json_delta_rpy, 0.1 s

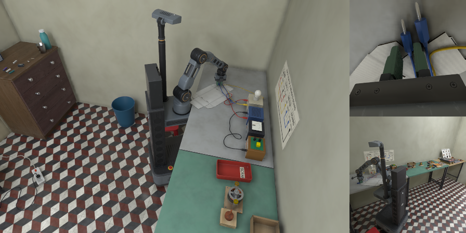R 455 184 21, 0 7 -100, 99 -16 -1, 22. Base. Camera -318 -1351 1195, 17 71 -69, 97 -22 1

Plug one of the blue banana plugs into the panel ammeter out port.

{"arm": {"position": {"x": 0.7, "y": 3.1, "z": -0.6}}}
